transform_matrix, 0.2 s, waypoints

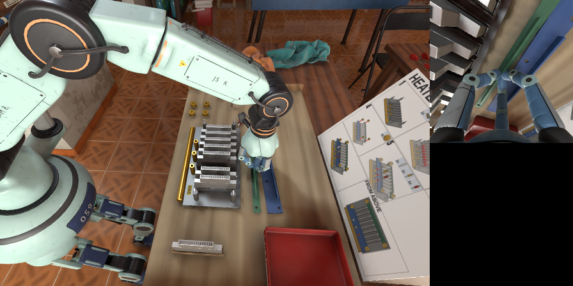R 569 106 37, -1 0 -100, 100 0 -1, 0, tips 0 -9 147, 5 5 146, -6 5 145. Base. Camera 488 -250 566, -6 63 -77, 100 5 -3
matrix: 0.004 1.000 -0.012 0.569 1.000 -0.004 0.000 0.106 0.000 -0.012 -1.000 0.037; gripper: 0.000; thumb: 0.000 -0.009 0.147; index: 0.005 0.005 0.146; middle: -0.006 0.005 0.145
base: 0.000 0.000 0.000

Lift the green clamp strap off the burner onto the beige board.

matrix: 0.004 1.000 -0.011 0.569 1.000 -0.004 0.000 0.106 0.000 -0.011 -1.000 0.038; gripper: 0.005; thumb: 0.000 0.007 0.138; index: -0.010 -0.007 0.133; middle: 0.009 -0.007 0.133
